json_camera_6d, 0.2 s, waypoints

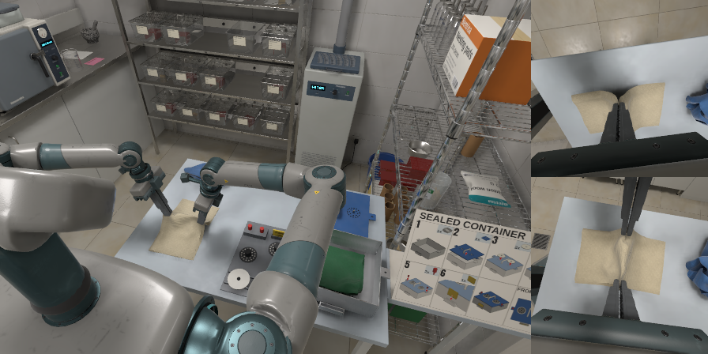R -229 153 1076, -30 65 70, 26 -65 72, 4. L -361 128 1099, 26 76 59, 25 -65 72, 2. Base. Camera 912, 2 -74 -68
{"right": {"position": [-0.229, 0.153, 1.076], "rotation": [-0.919, -0.394, -0.030, 0.255, -0.649, 0.716], "gripper": 0.004}, "left": {"position": [-0.361, 0.128, 1.099], "rotation": [-0.932, 0.040, 0.361, 0.252, -0.646, 0.721], "gripper": 0.002}, "base": [0.000, 0.000, 0.000]}

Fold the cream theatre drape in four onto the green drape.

{"right": {"position": [-0.228, 0.130, 1.055], "rotation": [-0.919, -0.392, -0.029, 0.254, -0.649, 0.717], "gripper": 0.004}, "left": {"position": [-0.361, 0.106, 1.078], "rotation": [-0.932, 0.039, 0.361, 0.252, -0.645, 0.721], "gripper": 0.003}, "base": [0.000, 0.000, 0.000]}
